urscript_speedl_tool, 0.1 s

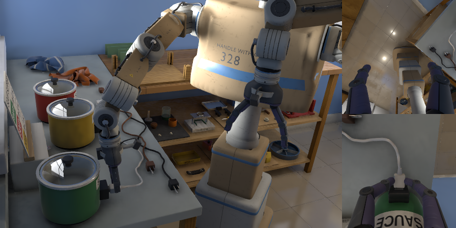R -123 682 864, 8 100 2, 30 -1 -95, 19, tips 0 -17 145, 0 19 146. L 245 451 804, 0 100 0, -89 0 46, 126, tips 0 75 146, 0 -74 147. Base. Camera 738, 3 45 89, 100 -6 0

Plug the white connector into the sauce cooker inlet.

speedl(in_tool([-0.004, -0.002, -0.002, 0.00, 0.00, 0.00]), a=5) # right
rq_move(246) # right
set_thumb([0.000, 0.000, 0.000]) # right
set_index([0.000, 0.000, 0.000]) # right
speedl(in_tool([0.000, -0.006, 0.001, 0.00, 0.00, 0.00]), a=5) # left
rq_move(0) # left
set_thumb([0.000, 0.000, 0.000]) # left
set_index([0.000, 0.000, 0.000]) # left
set_base([0.000, 0.000, 0.00])
